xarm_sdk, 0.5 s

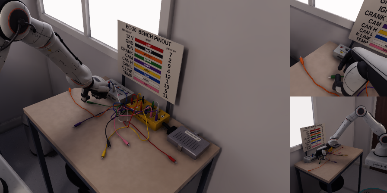R 684 287 38, 0 32 -95, 100 7 2, 5, tips 24 48 154, 25 87 157, 9 62 105, -14 57 94, -30 56 85. Base. Camera 57 -570 778, 65 51 -57, 65 -76 6
arm.set_servo_cartesian([683.6, 286.5, 37.6, 178.8, -18.9, 94.4])
arm.set_gripper_position(29)
arm.move_thumb(24.3, 48.2, 154.4)
arm.move_index(25.5, 86.6, 157.0)
arm.move_middle(8.7, 61.6, 105.2)
arm.move_ring(-13.8, 57.0, 93.8)
arm.move_little(-30.5, 55.7, 84.8)
base.move(0.0, 0.0, 0.0)

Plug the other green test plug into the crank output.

arm.set_servo_cartesian([684.6, 287.0, 25.9, 179.4, -18.4, 106.3])
arm.move_thumb(25.0, 48.1, 154.5)
arm.move_index(25.6, 87.0, 156.6)
arm.move_middle(8.6, 61.7, 105.5)
arm.move_ring(-13.9, 56.9, 93.9)
arm.move_little(-30.2, 55.7, 84.9)
base.move(0.0, 0.1, 0.0)
